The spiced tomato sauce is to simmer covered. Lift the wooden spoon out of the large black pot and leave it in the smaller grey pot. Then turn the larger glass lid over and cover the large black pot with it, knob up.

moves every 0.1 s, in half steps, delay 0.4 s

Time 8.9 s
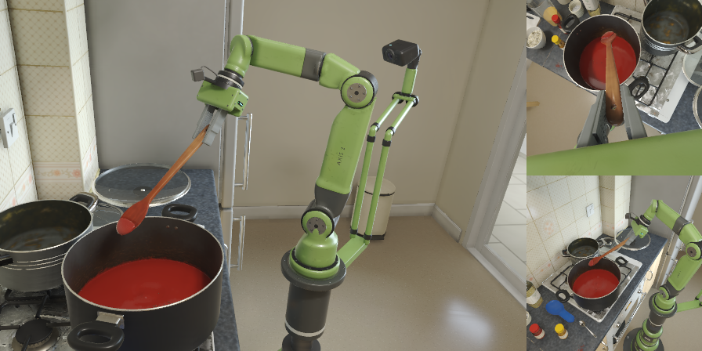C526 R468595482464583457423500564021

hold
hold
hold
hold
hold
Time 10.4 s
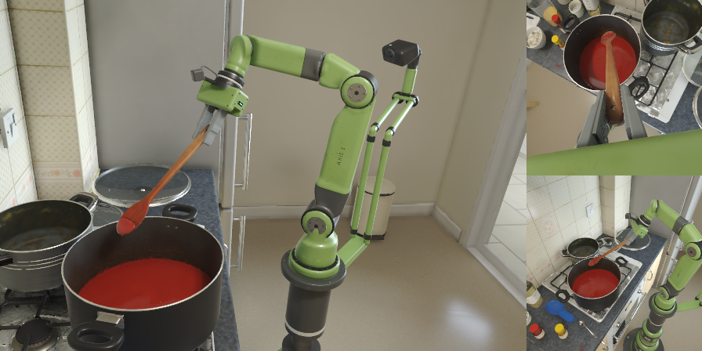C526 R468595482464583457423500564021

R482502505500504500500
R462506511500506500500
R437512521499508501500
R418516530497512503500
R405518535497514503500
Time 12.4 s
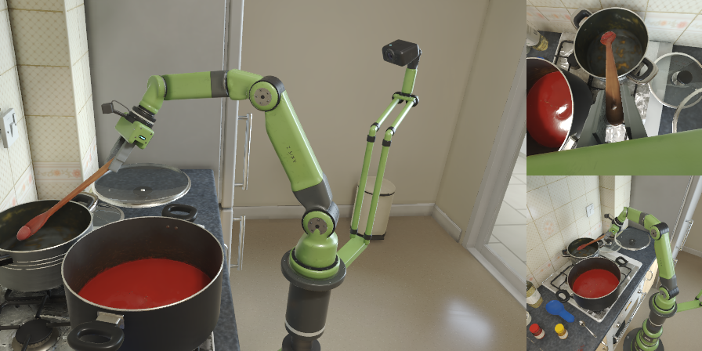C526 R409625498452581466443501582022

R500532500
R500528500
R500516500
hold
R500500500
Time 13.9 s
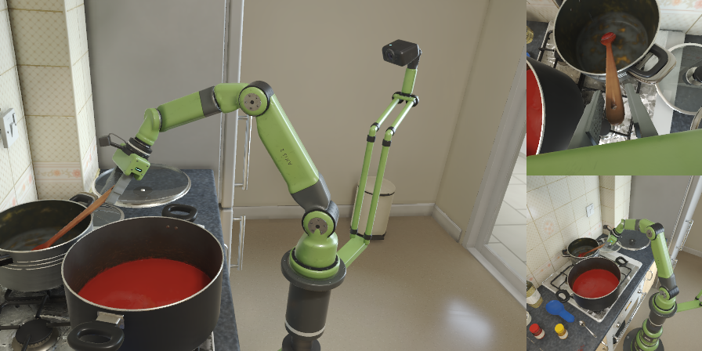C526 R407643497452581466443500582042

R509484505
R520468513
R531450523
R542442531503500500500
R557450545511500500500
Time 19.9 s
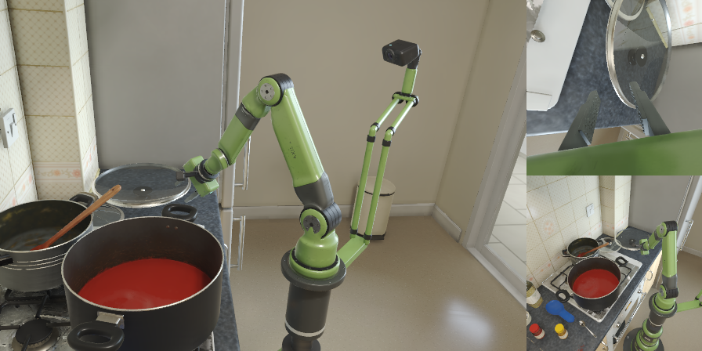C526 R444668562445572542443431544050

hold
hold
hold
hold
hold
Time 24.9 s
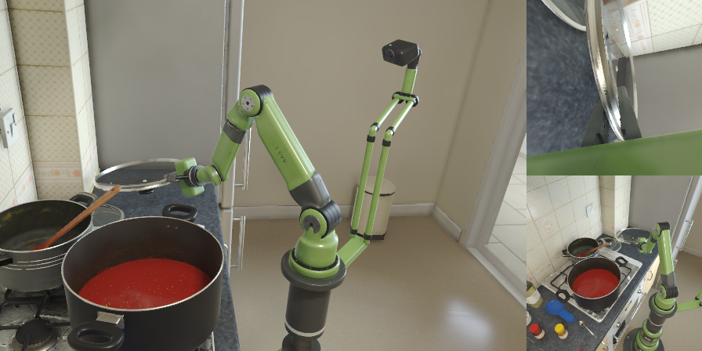C526 R429661574428542555467409525014

R503442497503500506500
R501468501
hold
hold
hold
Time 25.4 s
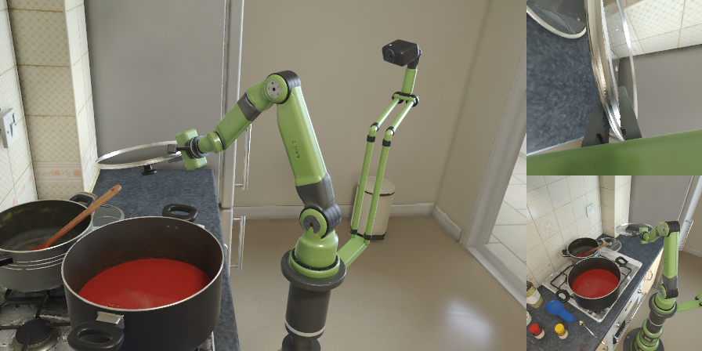C526 R431641572430549552461413529014

hold
hold
hold
hold
hold
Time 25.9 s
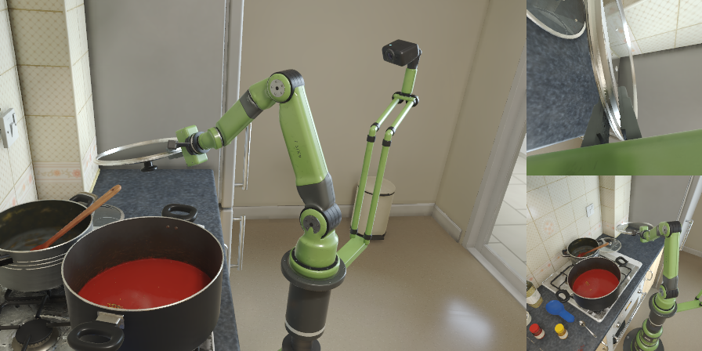C526 R431639572430549553461413529014

hold
hold
hold
hold
hold
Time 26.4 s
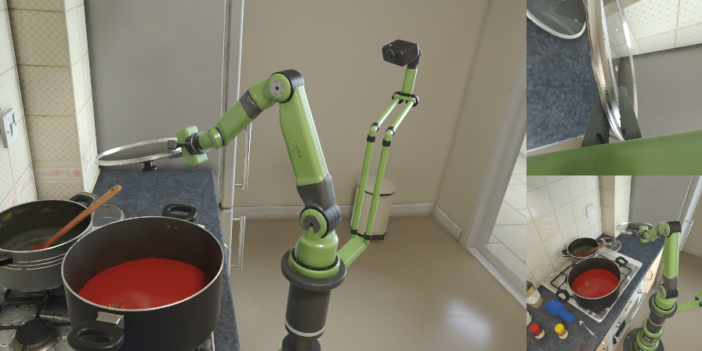C526 R431639572430549553461413529014

hold
hold
hold
hold
hold
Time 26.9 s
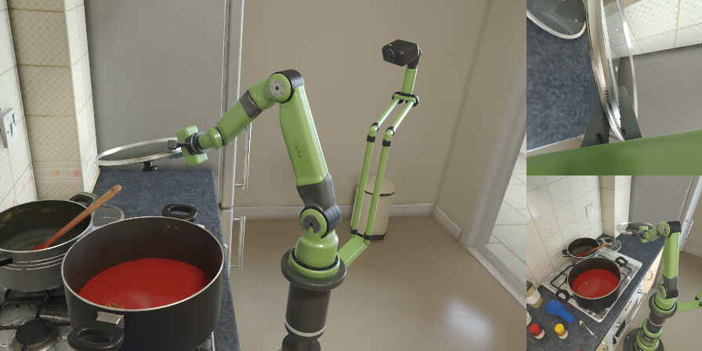C526 R431639572430549553461413529014

hold
hold
hold
hold
hold
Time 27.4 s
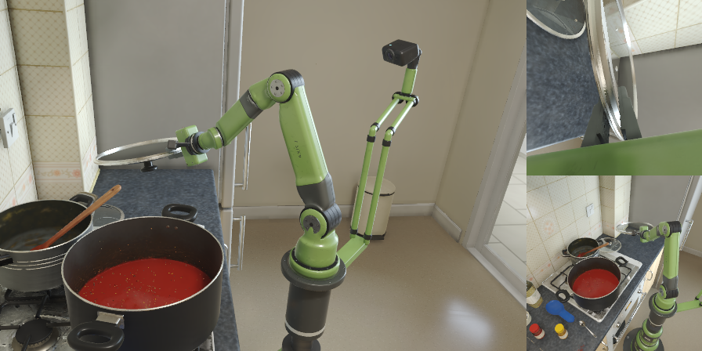C526 R431639572430549553461413529014

hold
hold
hold
hold
hold
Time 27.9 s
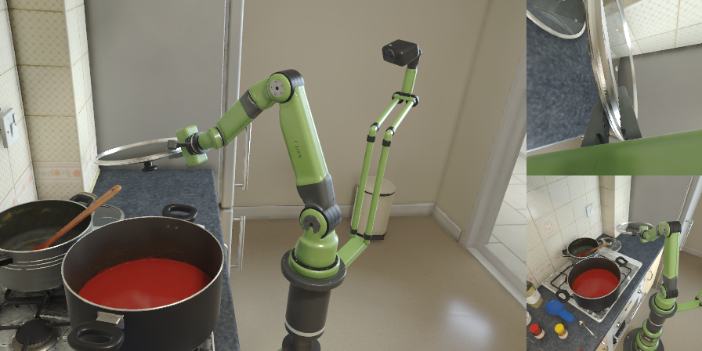C526 R431639572430549553461413529014

hold
hold
hold
hold
hold
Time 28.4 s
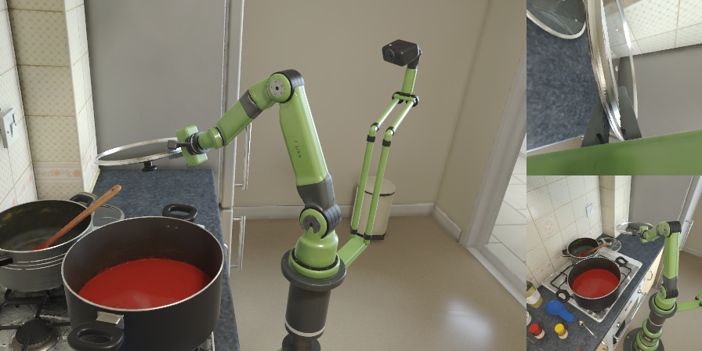C526 R431639572430549553461413529014

hold
hold
hold
hold
hold
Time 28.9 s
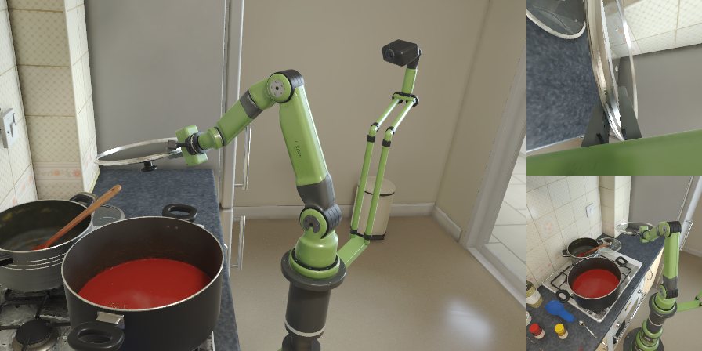C526 R431639572430549553461413529014

hold
hold
hold
hold
hold
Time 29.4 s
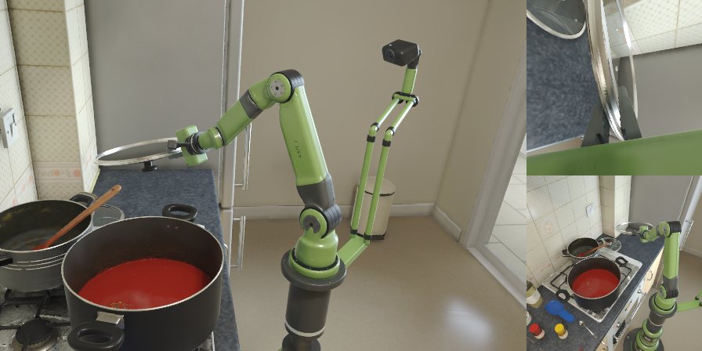C526 R431639572430549553461413529014

hold
hold
hold
hold
hold
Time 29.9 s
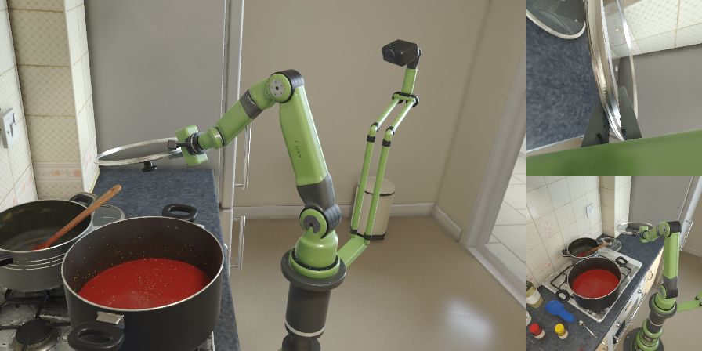C526 R431639572430549553461413529014

hold
hold
hold
hold
hold
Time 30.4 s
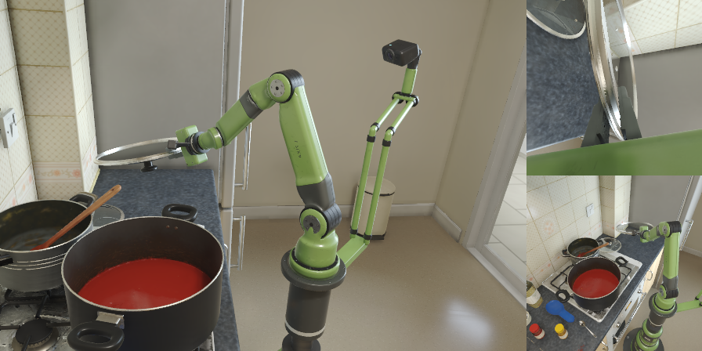C526 R431639572430549553461413529014

hold
hold
hold
hold
hold
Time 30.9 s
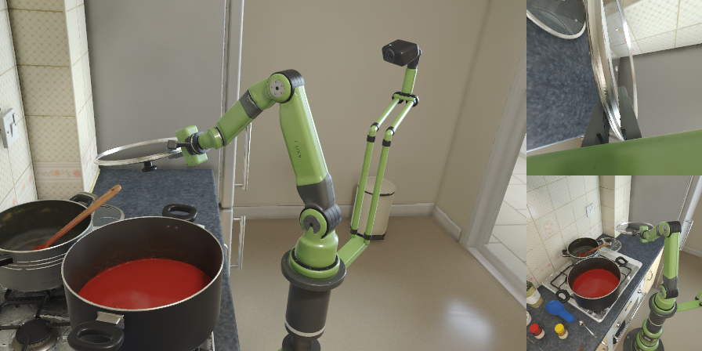C526 R431639572430549553461413529014

hold
hold
hold
hold
hold
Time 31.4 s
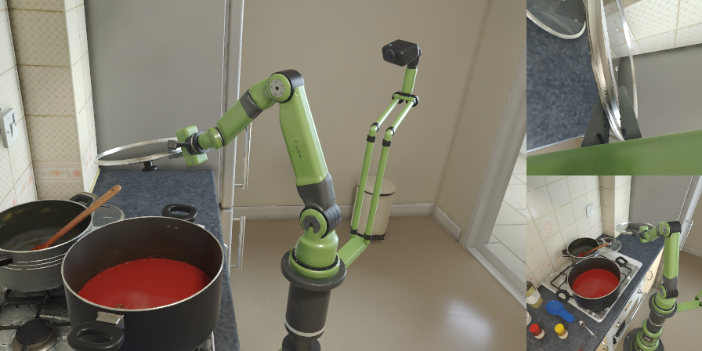C526 R431639572430549553461413529014

hold
hold
hold
hold
hold
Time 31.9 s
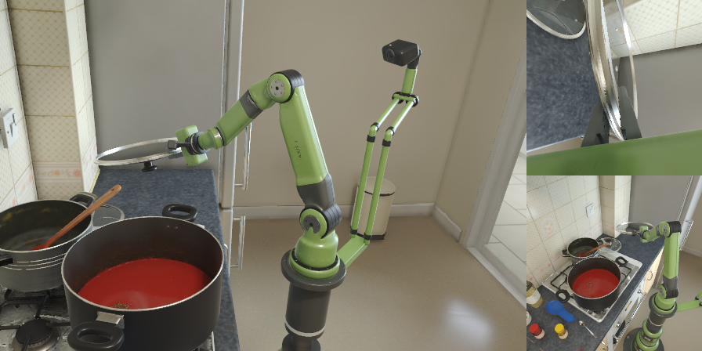C526 R431639572430549553461413529014

hold
hold
hold
hold
hold
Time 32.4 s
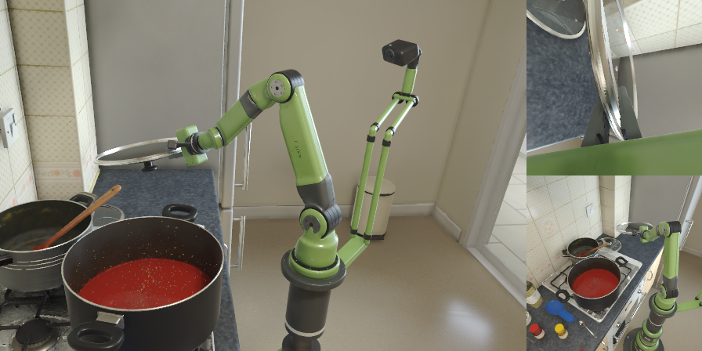C526 R431639572430549553461413529014

hold
hold
R509488505500502503500
R522482512496504496500
R538474518490508490500
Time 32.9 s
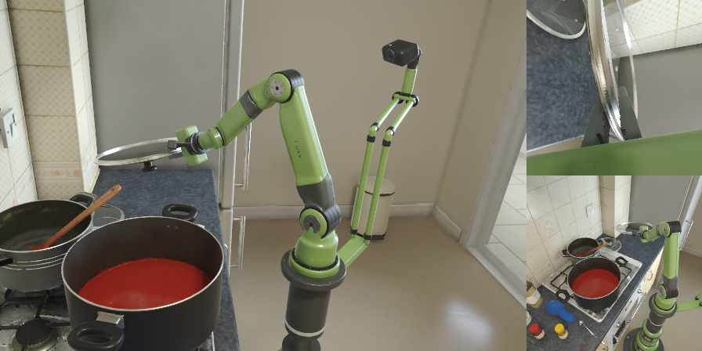C526 R431639572430549553461413529014

R545470520487510488500
R543470515487512488500
R537472510491514489500
R534474507491516489500
R535470503487518491500
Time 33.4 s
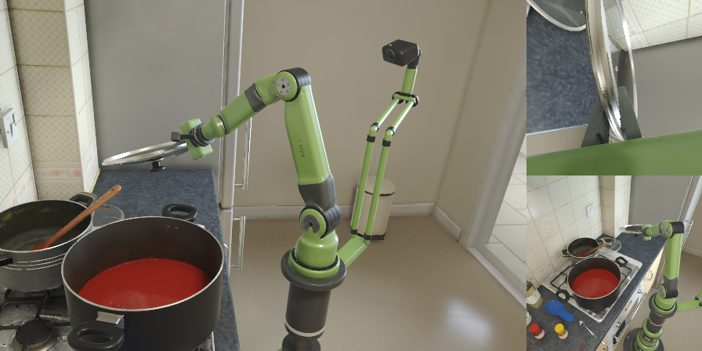C526 R437637574438560550454420539014

R535468497484520491500
R537464499487526491500
R534466493487526491500
R531468487486526492500
R529470486486528492500
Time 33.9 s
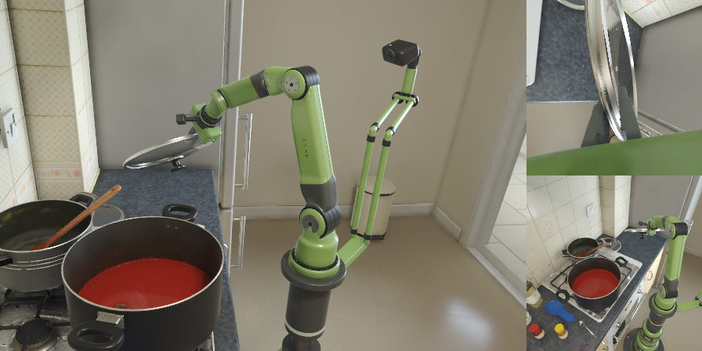C526 R449631576458578546449437558014

R528470485486530495500
R526474481487530496500
R525474476484530496500
R523476475484530496500
R519476474484530496500
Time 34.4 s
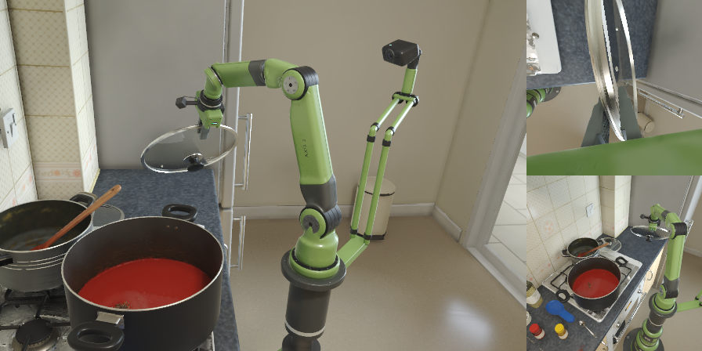C526 R458624573481590539460456580014

R519478474483530498500
R515478473483530501500
R513478474483530501500
R512478473480530501500
R510478474480530504500
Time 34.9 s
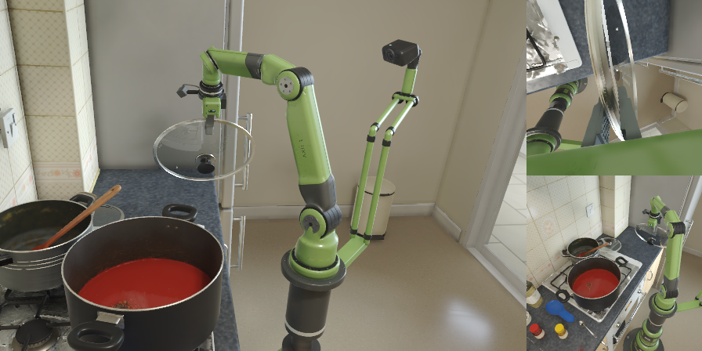C526 R465619566497597525483475595014

R508476477482530505500
R506474479480528504500
R505472480479528505500
R504470481480530506500
R502468483481530509500
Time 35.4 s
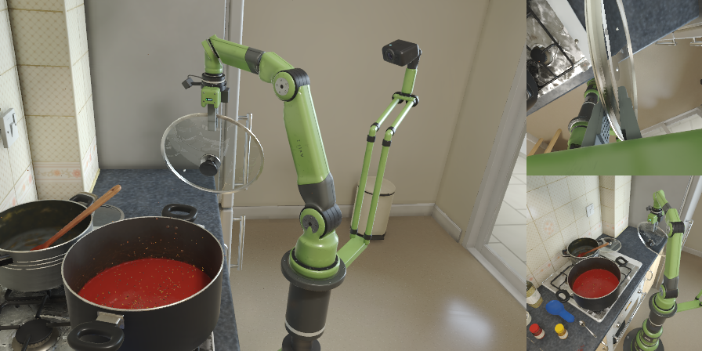C526 R468614559500600506511494599014

R502466486478528509500
R501464487478526512500
R500460489476526514500
R500456489478526515500
R498452487477526516500
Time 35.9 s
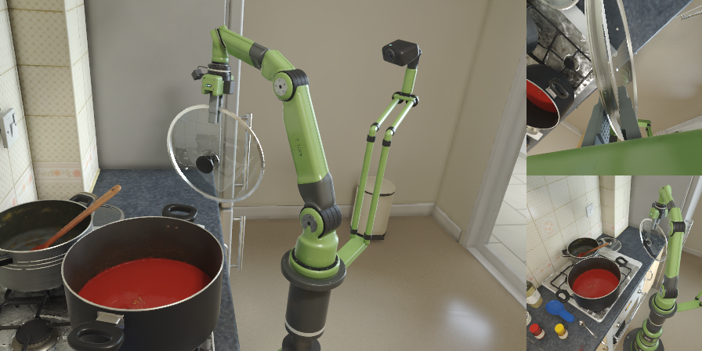C526 R469608554494599486537516592014

R497448486478524518500
R498442482477524519500
R498438476475522521500
R496432469475520524500
R494428459474516525500
